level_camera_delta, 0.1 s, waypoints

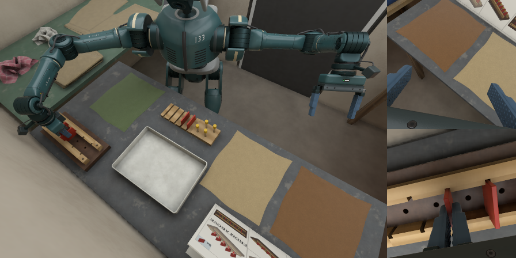R -581 707 387, 0 100 1, -81 0 58, 5. L 427 526 346, -8 74 -67, -99 0 12, 110. Base. Camera 1576, -3 87 49, 100 4 0

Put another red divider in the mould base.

R500507500500499499495 L500500499 B500500500
